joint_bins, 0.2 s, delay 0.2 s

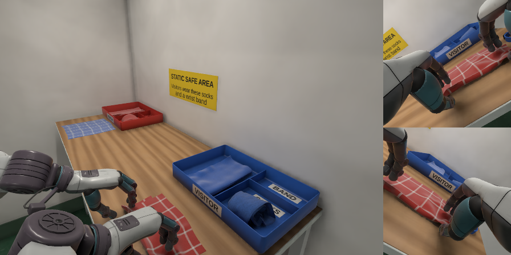R joints 38 49 -89 130 -25 -77 90, 418 -78 35, 33 3 -94, 94 9 33, 35, tips 22 30 153, 30 86 155, 6 86 154. L joints -14 29 -31 133 -27 -56 47, 396 101 38, 34 -2 -94, -94 6 -34, 35, tips 22 -30 153, 30 -86 154, 6 -86 155. Torso joints 571. Base. Camera 283 -411 477, 54 76 -36, 82 -58 1

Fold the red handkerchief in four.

137 133 128 136 149 133 118 105 128 124 128 128 132 128 128 132 128 137 136 127 134 153 116 118 106 128 132 128 128 124 128 128 124 128 128 128 128 128
